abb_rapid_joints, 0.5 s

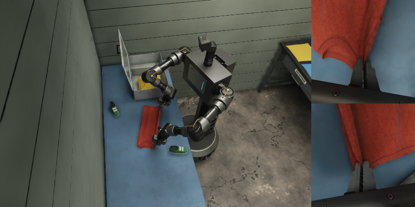R joints 90 -5 -135 127 -74 -29 172, 365 -155 29, 27 -21 -94, 74 -58 34, 3. L joints 88 23 -122 89 -40 -10 26, 599 148 29, 27 -21 -94, -74 58 -34, 4. Torso joints 728. Base. Camera 1061 915 1772, -31 -52 -80, -86 51 0
T_ROB_R: MoveAbsJ [90.4,-5.3,-134.6,127.2,-73.6,-29.4,171.9], vmax, fine, tool0;
T_ROB_R: g_MoveTo 3.4;
T_ROB_L: MoveAbsJ [88.1,22.6,-121.9,88.5,-39.5,-10.4,26.5], vmax, fine, tool0;
T_ROB_L: g_MoveTo 4.1;
Set_torso [727.9];
Set_base [0.0,0.0,0.0];

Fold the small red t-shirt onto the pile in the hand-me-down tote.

T_ROB_R: MoveAbsJ [95.7,-1.5,-132.2,130.5,-73.3,-26.4,169.3], vmax, fine, tool0;
T_ROB_R: g_MoveTo 3.5;
T_ROB_L: MoveAbsJ [90.3,21.7,-120.5,88.2,-41.8,-8.6,27.6], vmax, fine, tool0;
T_ROB_L: g_MoveTo 2.6;
